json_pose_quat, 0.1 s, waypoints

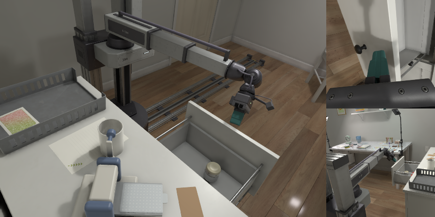R 854 -21 211, 21 -65 -73, 1 -74 67, 0. Camera 1090 -710 778, -52 57 -63, 69 72 8
{"arm": {"position": [0.854, -0.021, 0.211], "rotation": [0.356, 0.928, 0.043, 0.098], "gripper": 0.000}}

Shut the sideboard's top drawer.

{"arm": {"position": [0.854, -0.021, 0.185], "rotation": [0.362, 0.926, 0.043, 0.100]}}
